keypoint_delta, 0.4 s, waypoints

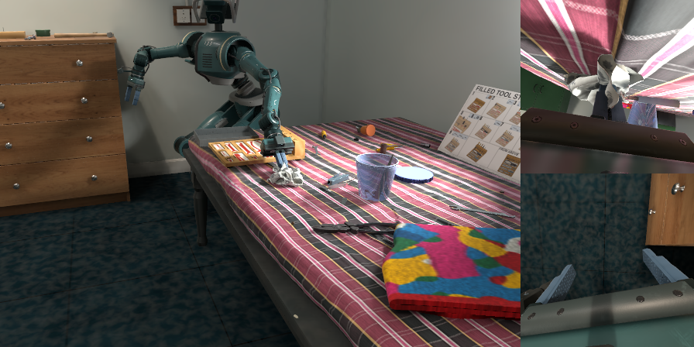R -661 477 2387, -28 94 -18, -55 0 84, 110. L 85 548 1545, 25 62 -75, 94 1 33, 2. Base. Camera 575, 0 34 94, 100 0 0

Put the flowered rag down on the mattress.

R500500500500500500500500500 L500500500536500513464499488
